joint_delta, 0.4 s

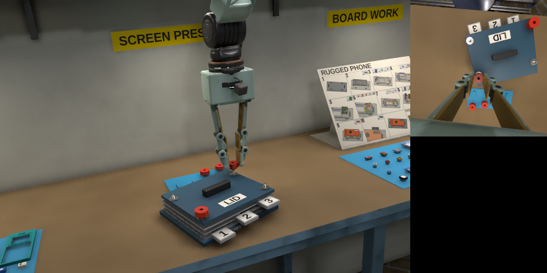R joints 84 34 104 0 42 -170, 102 -742 908, 0 0 -100, 100 -8 0, 28. Torso joints 27. Base. Camera 442 106 1277, -29 -91 -31, -94 33 -9

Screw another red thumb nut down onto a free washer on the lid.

R500504504500492519473 B500500500
